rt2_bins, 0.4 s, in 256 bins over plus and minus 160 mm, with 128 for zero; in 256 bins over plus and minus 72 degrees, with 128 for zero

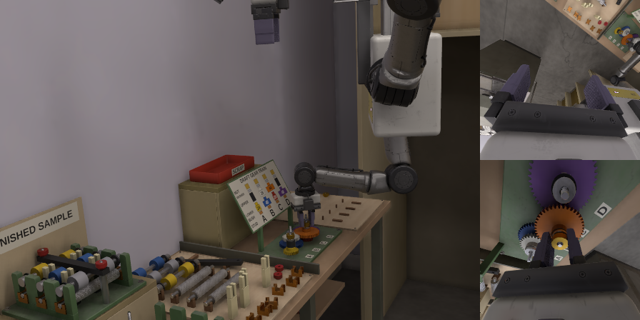R 307 -158 75, 0 0 -100, -94 -34 0, 25. L 327 461 729, 0 0 -100, 0 -100 0, 94. Base. Camera 173 1678 756, 18 -95 -23, -98 -17 -7

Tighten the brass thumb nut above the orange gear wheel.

0 127 128 128 128 128 127 157 128 128 128 128 128 128 0 128 128 128
